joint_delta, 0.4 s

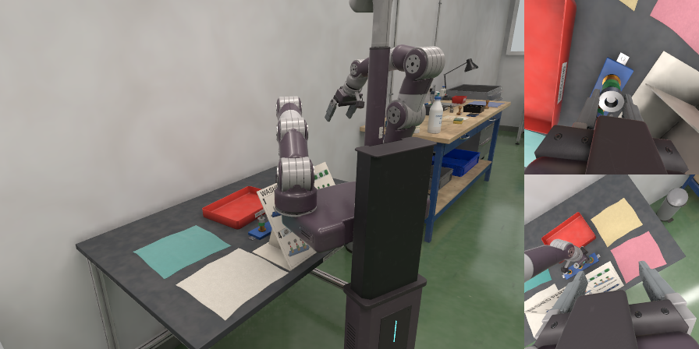R joints 1 -19 -12 134 1 44 -1, 350 -190 468, 54 0 -84, 0 -100 -1, 94. L joints -26 50 10 87 0 33 -28, 466 -13 97, 0 0 -100, -82 -58 0, 42. Torso joints 806. Base. Camera -831 721 761, 85 -40 -34, -44 -90 -4

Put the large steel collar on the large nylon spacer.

L500519506490500484500495 B500500500
